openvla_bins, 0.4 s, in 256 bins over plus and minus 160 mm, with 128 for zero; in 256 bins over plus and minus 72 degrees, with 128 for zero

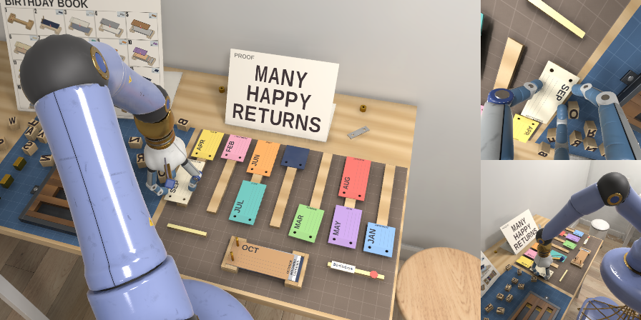R -149 50 1073, 7 62 78, -96 -18 23, 47, tips 0 -41 147, 22 16 149, -22 15 149. Base. Camera 896, -7 -62 -78

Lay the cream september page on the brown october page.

152 127 88 130 149 154 59 128 128 128 128 128 128 128 128 128 128 128 128
